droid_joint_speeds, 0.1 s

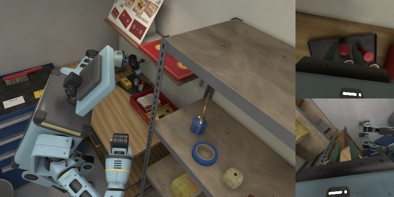R joints 105 51 -61 137 -84 109 -10, 352 -210 151, 0 0 -100, -100 -8 0, 26. L joints 106 82 -85 78 -98 61 23, 515 662 48, 34 15 -93, 42 -91 1, 44. Torso joints 372. Base. Camera 354 -795 1182, 12 72 -68, 99 -9 9

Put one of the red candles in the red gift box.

[0.00, 0.00, 0.00, 0.00, 0.00, 0.00, 0.00, 0.76, 0.00, 0.00, 0.00, 0.00, 0.00, 0.00, 0.00, 0.60, 0.000, 0.000, 0.000, 0.00]
